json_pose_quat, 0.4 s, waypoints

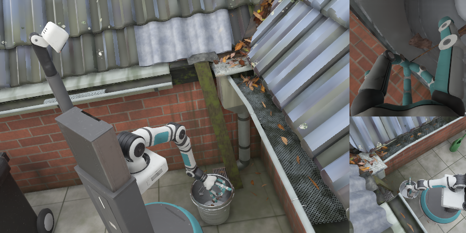R 524 -152 252, 23 -80 -55, 96 27 0, 1, tips 0 -6 133, 94 -30 143, 7 8 134, -6 6 134, -100 -33 140. Camera -423 -885 1756, 54 61 -58, 66 -74 -16
{"arm": {"position": [0.524, -0.152, 0.252], "rotation": [0.380, 0.532, 0.701, -0.286], "gripper": 0.001, "thumb": [0.000, -0.006, 0.133], "index": [0.094, -0.030, 0.143], "middle": [0.007, 0.008, 0.134], "ring": [-0.006, 0.006, 0.134], "little": [-0.100, -0.033, 0.140]}}

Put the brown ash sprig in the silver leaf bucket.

{"arm": {"position": [0.524, -0.152, 0.211], "gripper": 0.000, "thumb": [0.000, -0.001, 0.129], "middle": [0.003, 0.004, 0.130], "ring": [-0.002, 0.004, 0.130], "little": [-0.102, -0.033, 0.138]}}
